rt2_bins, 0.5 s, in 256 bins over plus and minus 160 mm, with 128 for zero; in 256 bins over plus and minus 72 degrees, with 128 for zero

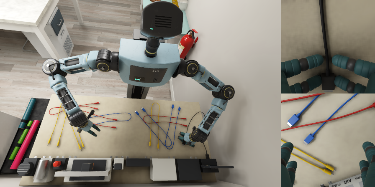R 361 -341 101, 0 0 -100, 43 90 0, 112, tips 19 -66 131, 19 66 131, -19 66 131, -19 -66 131. L 407 356 -8, 0 0 -100, 48 88 0, 11, tips 19 13 109, 19 -14 109, -19 -17 109, -19 17 109. Base. Camera 541 -111 984, -46 11 -88, -1 99 13

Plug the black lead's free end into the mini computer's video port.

0 128 128 128 128 128 128 0 128 128 128 128 128 128 128 128 128 128 128 128 128 128 128 128 128 128 255 128 122 128 128 133 128 128 128 128 128 128 128 128 128 128
